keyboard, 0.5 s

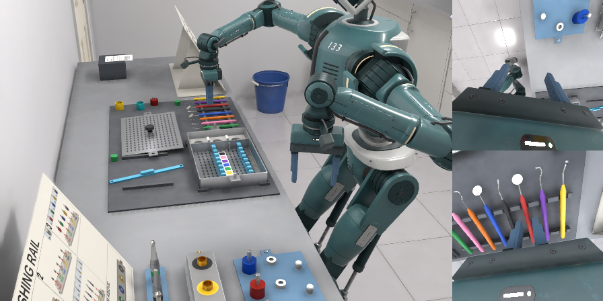R -66 736 1827, 0 100 0, -18 0 98, 20. L 191 613 1049, 0 100 0, -98 0 17, 75. Base. Camera 785, 0 46 89, 100 1 0

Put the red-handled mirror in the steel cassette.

R> f18 w1
